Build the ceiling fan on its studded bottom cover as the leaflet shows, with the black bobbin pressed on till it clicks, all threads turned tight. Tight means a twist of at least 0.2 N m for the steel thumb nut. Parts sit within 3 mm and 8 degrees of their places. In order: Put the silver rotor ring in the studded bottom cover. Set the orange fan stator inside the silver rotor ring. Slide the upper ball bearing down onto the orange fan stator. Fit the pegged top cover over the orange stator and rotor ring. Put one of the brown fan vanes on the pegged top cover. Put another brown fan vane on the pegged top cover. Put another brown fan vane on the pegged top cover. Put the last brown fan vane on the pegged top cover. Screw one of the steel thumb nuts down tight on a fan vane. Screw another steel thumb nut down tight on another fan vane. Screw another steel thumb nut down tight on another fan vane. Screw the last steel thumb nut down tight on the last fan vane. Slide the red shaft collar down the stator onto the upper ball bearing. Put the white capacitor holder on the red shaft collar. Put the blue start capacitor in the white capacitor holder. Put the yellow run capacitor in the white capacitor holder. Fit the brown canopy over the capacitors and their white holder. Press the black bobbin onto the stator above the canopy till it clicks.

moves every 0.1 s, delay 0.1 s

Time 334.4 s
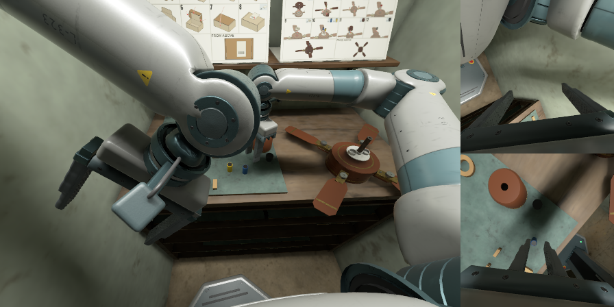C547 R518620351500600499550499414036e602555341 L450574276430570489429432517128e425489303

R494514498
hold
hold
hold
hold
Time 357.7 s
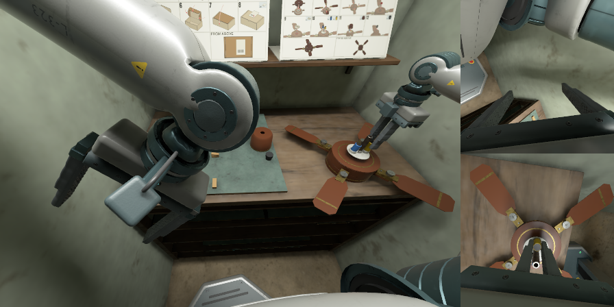C547 R630613360500600499502499400020e657556281 L449573276430570489429432517128e423489303

R496498497
hold
R499499497
R501499497
hold
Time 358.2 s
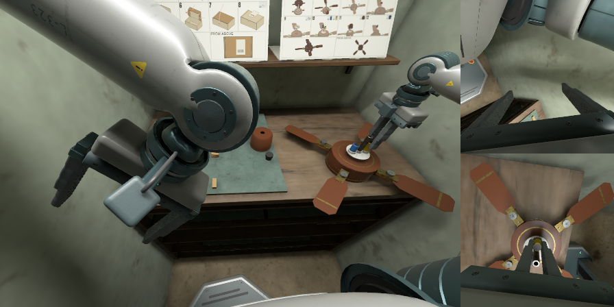C547 R629613360501600500502500400020e657556280 L449573276430570489429432517128e423488303

hold
R500499499
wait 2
R499499499
R499501499
R499502499
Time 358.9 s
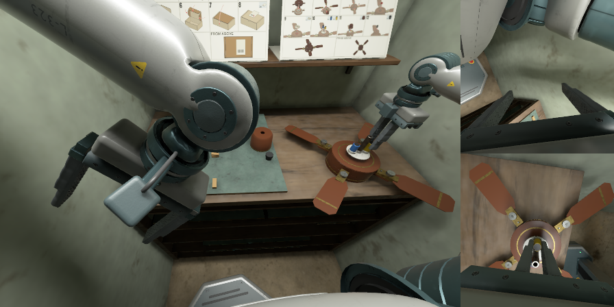C547 R629614360500600500502500400020e657556280 L449573276430570489429432517128e423488303

R499504498
R499504498
R500504498
R500503499
hold
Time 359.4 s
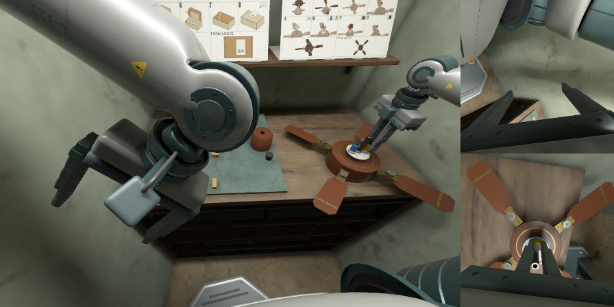C547 R629616360500600500502500400020e657556280 L449573276430570489429432517128e423488303

hold
hold
R499500499
R499499499500500500514
hold
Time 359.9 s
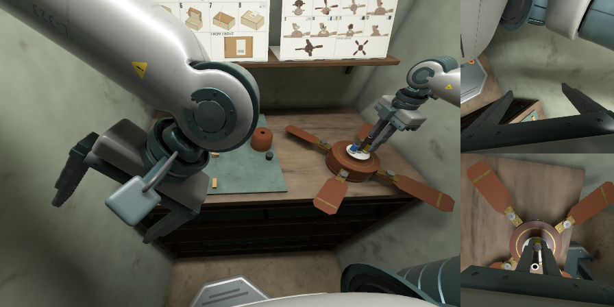C547 R629616360500600500502500400020e657556280 L450573277430570489429432517128e423489303

hold
hold
R499496498
R499488499
R500476499
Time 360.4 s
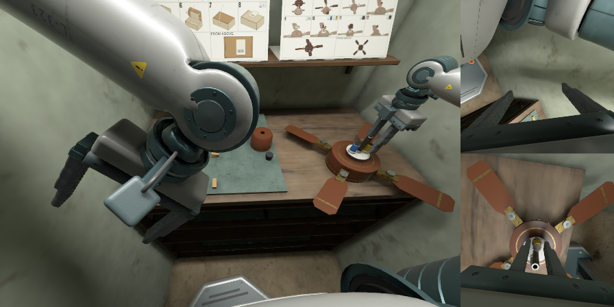C547 R629615360500600500502500400034e657556280 L449573276430570489429432517128e423488303

R502458501
R501443503500500500540
R486439510500500500540
R467445518500500500540
R445462524500500500540e477486547
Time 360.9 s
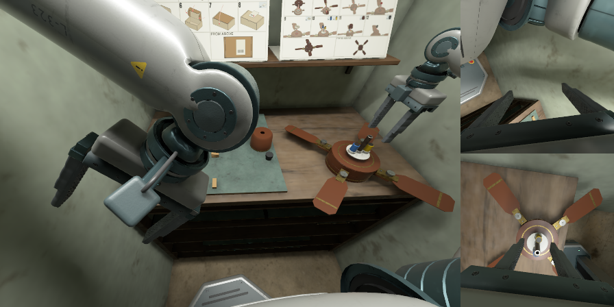C547 R628598362500600500502500400077e656554283 L449573276430570489429432517128e423489303

R430480526500500499539
R421494525
R417503524
R416508522
R416511522
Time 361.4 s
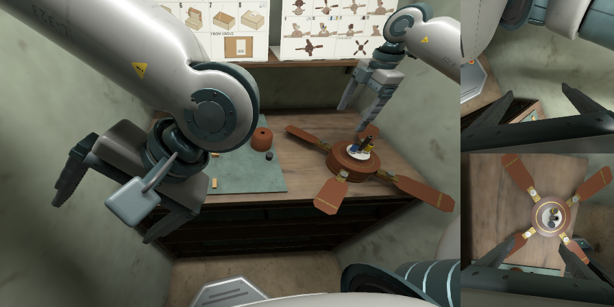C547 R601592372501600500502500400116e646550302 L449573276430570489429432517128e423489303

R417514521e458498549
R417516521
R418519520
R418521520
R419525519
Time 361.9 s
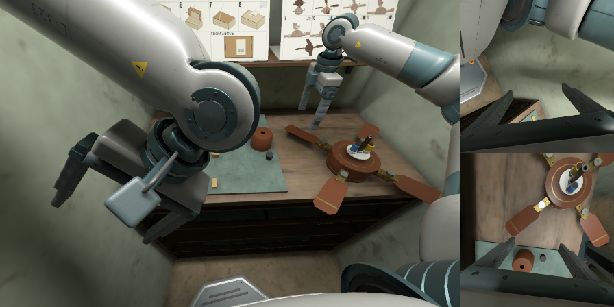C547 R569598381501600500502500400116e630549322 L450573276430570489429432517128e423488302

R421528519
R428532517501500501500
R437535515
R455533511
R471528506
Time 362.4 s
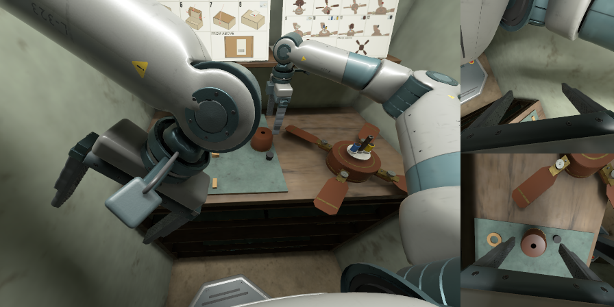C547 R541611389501600500502500400116e609554337 L450573276430570489429432517128e424488302

R485518503
hold
hold
hold
hold
hold
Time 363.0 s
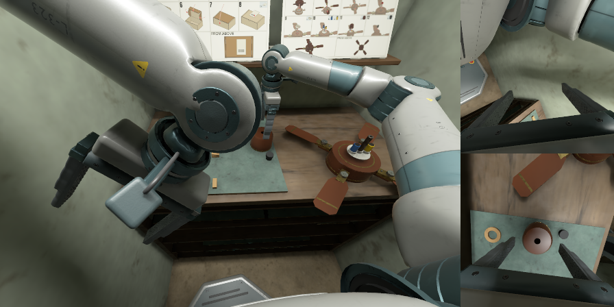C547 R535617390500600500502500400116e604557340 L450573276430570489429432517128e424488302

R500506499
R501514499
R501526498
R501532498
R500532498e499514500
R500525499
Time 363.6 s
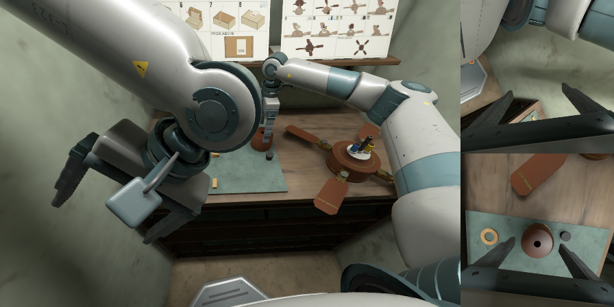C547 R536624390500600500502500400116e604561340 L450573276430570489429432517128e424488302

R500516499
hold
hold
hold
R499499499500500500496
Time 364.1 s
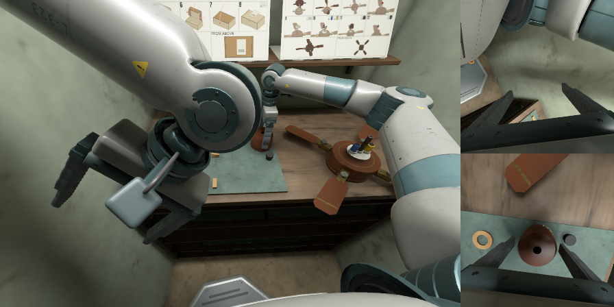C547 R536631390500600500502500400116e604563340 L450573276430570489429432517128e424488302

hold
R499499499500500500496
R499498498
R499498498500500500496
hold
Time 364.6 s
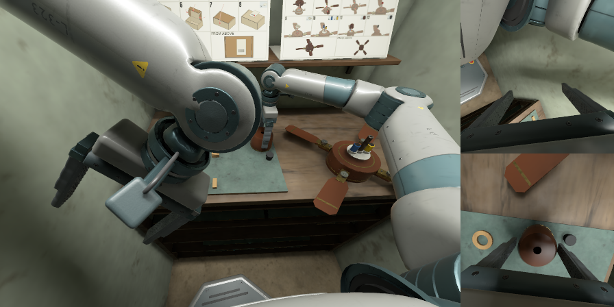C547 R536631390500600500502500400108e604563340 L450573276430570489429432517128e424488302

R499499499500500500496
R499499499
R499499499500500500496
hold
R499499499500500500496
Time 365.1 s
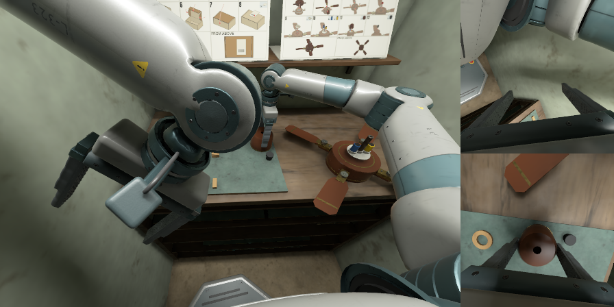C547 R536631390500600500502500400096e604563340 L450573276430570489429432517128e424488302

hold
R499498499
R499494499
R499490499500500500496
R499488499
R500488498
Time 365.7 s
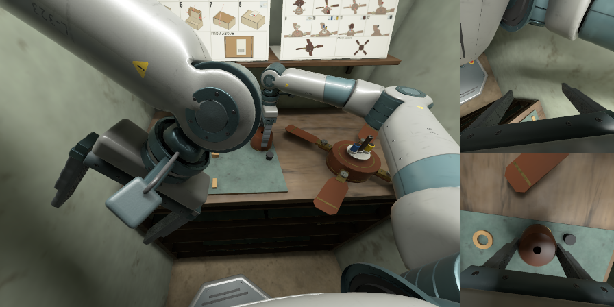C547 R536630390500600500502500400095e604563340 L450573276430570489429432517128e424488302

R500491498
hold
hold
R499498499
hold
hold
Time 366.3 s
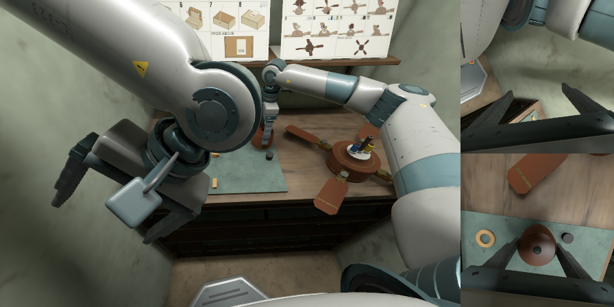C547 R536627390500600500502500400095e604562340 L450573276430570489429432517128e424488302

hold
R501488498
R503476498501499500500
R511458495501496500500
R521444491500493500500
R536436486500490500500
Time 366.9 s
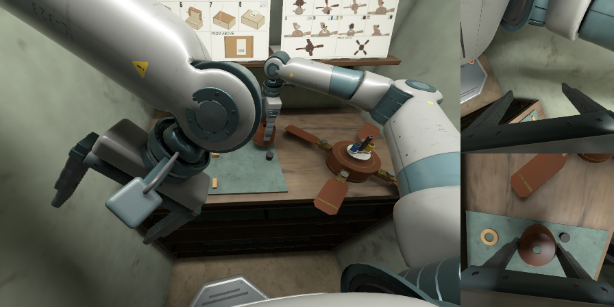C547 R537619390500600501504501400095e605559339 L450573276430570489429432517128e424488302

R548436482500489500500
R559441478500488499500
R565447476499488499500
R570453474499488499500
R573459473499488499500e548482458
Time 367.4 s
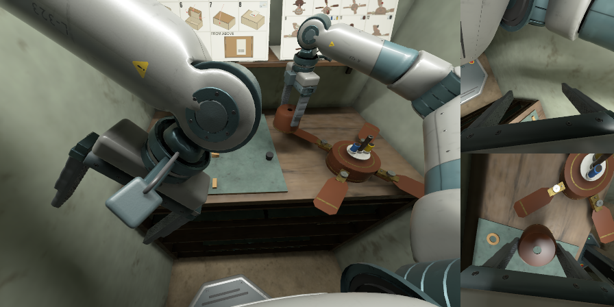C547 R558596383500600501519501402095e619549330 L450573276430570489429432517128e424488302

R576465472500488500500e548480453
R578469471500488500500
R579474470500488500500
R580479470500488499500
R581485470500488499500
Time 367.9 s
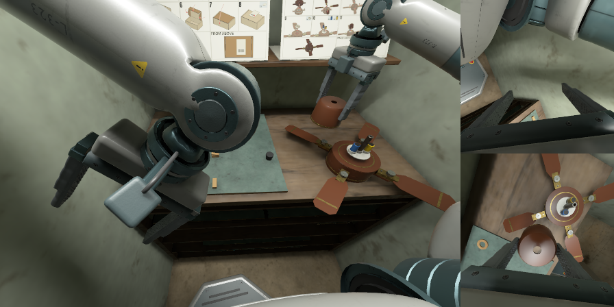C547 R588584372499600501535501406095e638544312 L450573276430570489429432517128e423488303

R581492471500488499500
R576503472500488499500
R567513475500489499500
R547521482
R528523489
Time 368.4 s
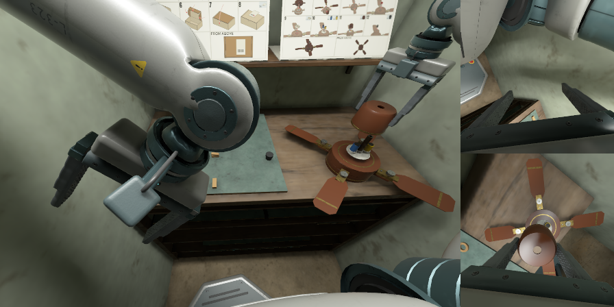C547 R618584362500600501550501413095e652548292 L449573276430570489429432517128e423488303

R512517495
R504509497500499500500
hold
hold
R499498498500500500500
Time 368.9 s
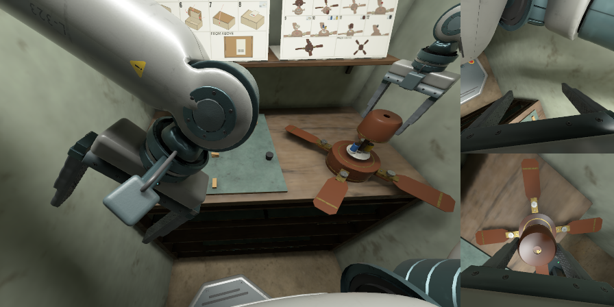C547 R623589360500600501552501414095e655551286 L449573276430570489429432517128e423488303

hold
R499503499
R498511499
R498522498
R498531498
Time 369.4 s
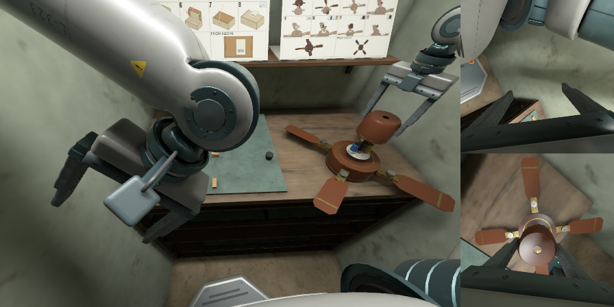C547 R623591360500600501552501414095e655551286 L449573276430570489429432517128e423488303

R499537498
R499538498
R499533498
R499525498
R499515499
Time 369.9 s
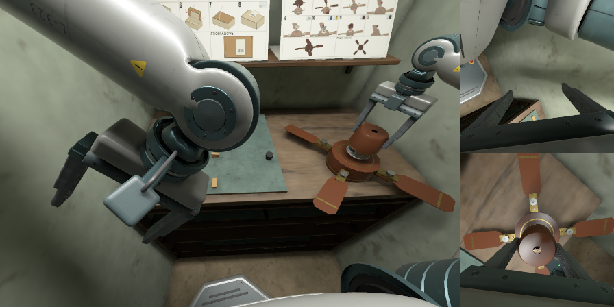C547 R623605360500600500552500414095e656554283 L449573276430570489429432517128e423488303

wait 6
R499498498
hold
hold
R499499499
R499501499
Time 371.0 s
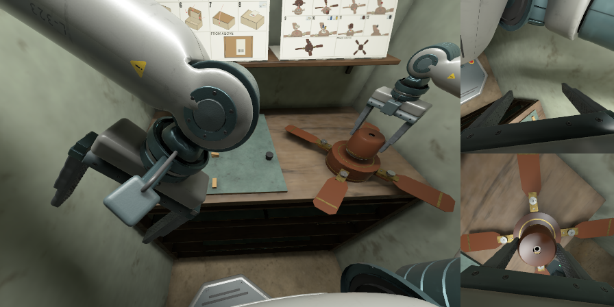C547 R623608360500600501552501414095e656555282 L449573276430570489429432517128e423488303

R499504499
R499506498
R499506498
R499506498
R499506499
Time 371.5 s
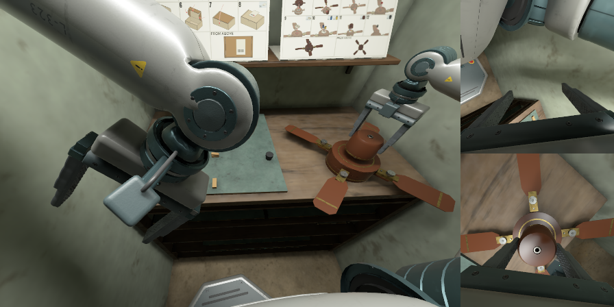C547 R623611359500600501552501414095e656555282 L449573276430570489429432517128e423488303

R499506499
R499506499
R499506499
R499506498
R499506498
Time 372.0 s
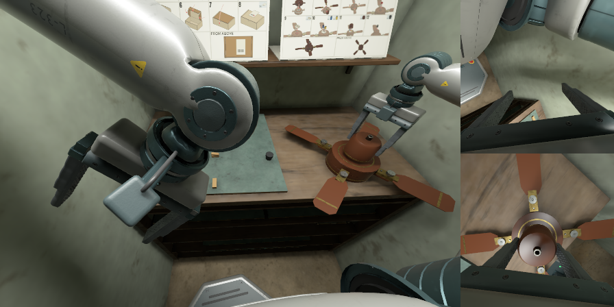C547 R622614360500600501552501414095e657556282 L449573276430570489429432517128e423488303

R499506499
R499506499
R499504499
hold
hold
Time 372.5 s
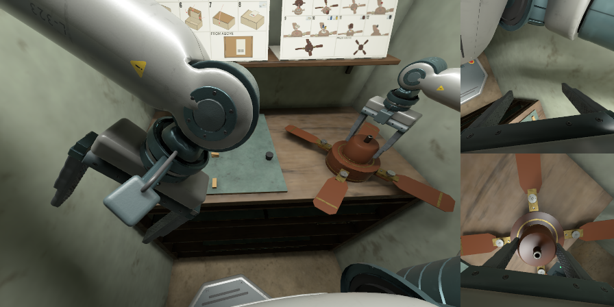C547 R622616360500600501552501414095e657556281 L449573276430570489429432517128e423488303

hold
R499499499500500500518
hold
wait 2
R499494499
R499484499
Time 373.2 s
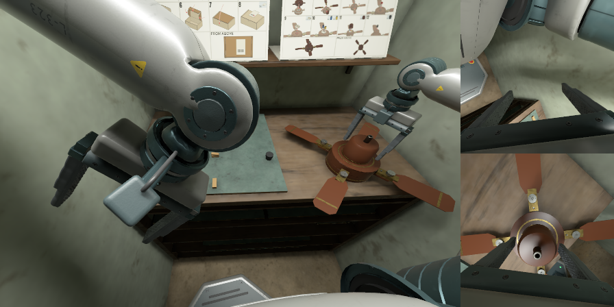C547 R622616360500600500552500414113e657556282 L449573276430570489429432517128e423488303

R498468499
R496451499e496490508
R483444500500500500496e493487515
R464448502e488484526
R443463504500500499496
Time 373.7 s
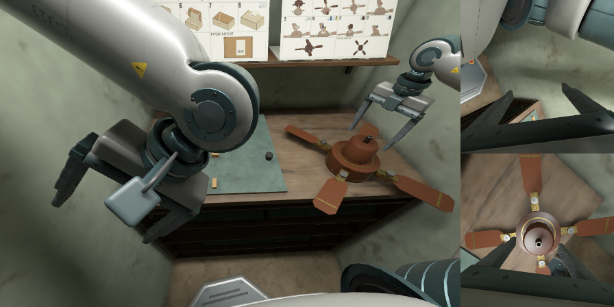C547 R620603360499600501552501414109e656554283 L449573276430570489429432517128e423489303

R428481506500500499496
R420497506499500499496
R418509506499500500496
R418516506500500501496
R418520506500500501496e466499548
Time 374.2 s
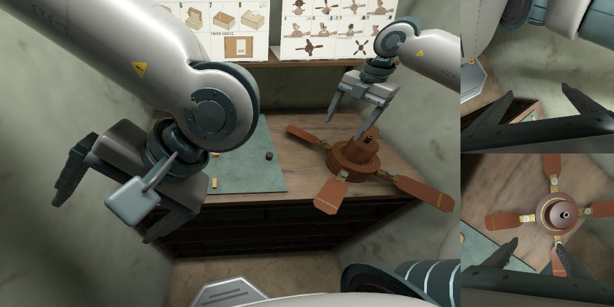C547 R593598363501600500552500414099e648550299 L450573276430570489429432517128e423488303

R419524506500500501496e461498549
R419526505500500500496
R421530505500500500496
R423534505500500500496
R430539505500500501496
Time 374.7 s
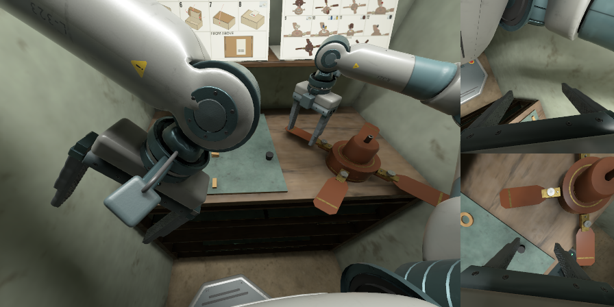C547 R564606366501600500551499414091e633549318 L450573276430570489429432517128e423488302

R440543504500500501496
R455542503500500501496
R472536501500500501496
R485526500501500501496
R494514499501500501496
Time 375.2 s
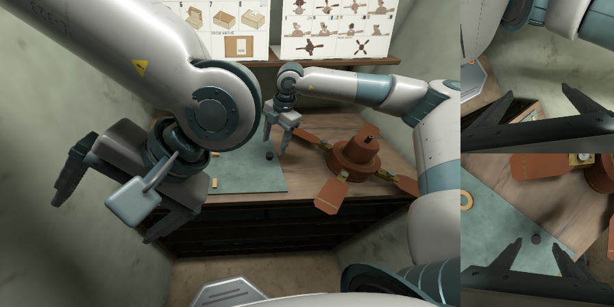C547 R542624368501600499551499414079e618556331 L450573276430570489429432517128e424488302

R497506498501499500496
R499500499500500500496
R499499499500500500496
R499499499500500500496
R499499499500500500496
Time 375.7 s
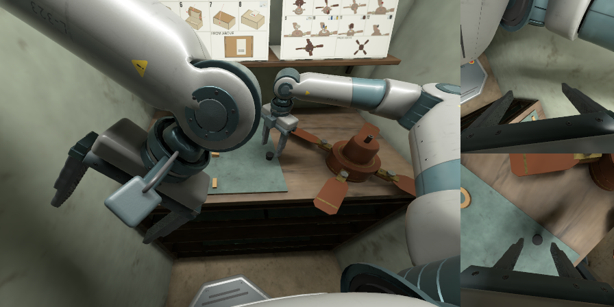C547 R541626368500600500552499414071e617558332 L450573276430570489429432517128e424488302

R500499499500500500496
R500499499500500500480
R500506499
R501515500
R501523500
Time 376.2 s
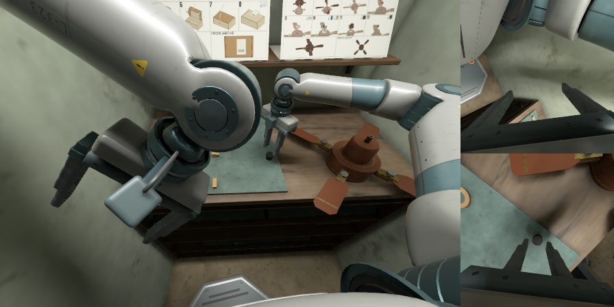C547 R541627368500600500552500414047e618558332 L450573276430570489429432517128e424488302

R501525500e500509500
R500520499e498506501
Re500503500
hold
hold
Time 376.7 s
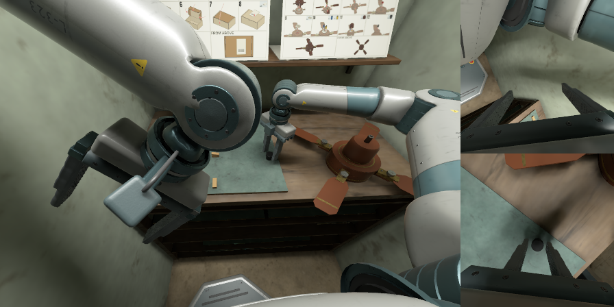C547 R541635368500600499552499414047e618561332 L450573276430570489429432517128e423488302

hold
R499499498500500500460
R499499499500500500460
R499499499500500500460
hold
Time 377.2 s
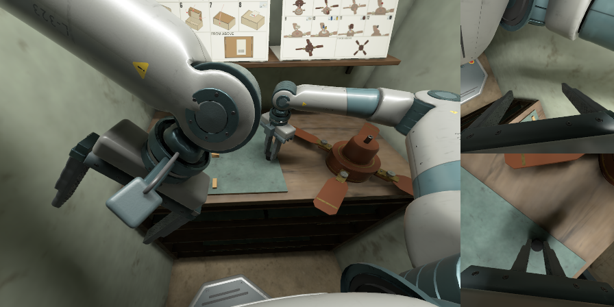C547 R541636368500600499552500414030e618562332 L450573276430570489429432517128e424488303

hold
R499495499
R499491499
R499488499
R500488498
R500490498
hold
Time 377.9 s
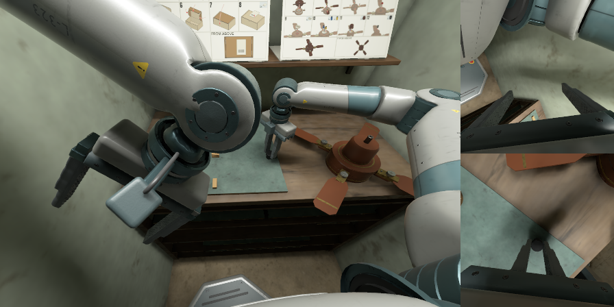C547 R541633368500600499552500414030e618561332 L450573276430570489429432517128e424488303

hold
R499498499
hold
hold
R500490499
R502479499
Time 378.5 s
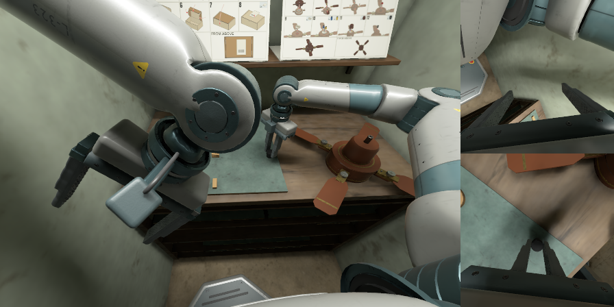C547 R541632368500600499552500414030e618560332 L450573276430570489429432517128e424488302

R508463498500498500500
R515450496500495500500
R527441494500493499500
R538437492500491499500
R549440490500491499500
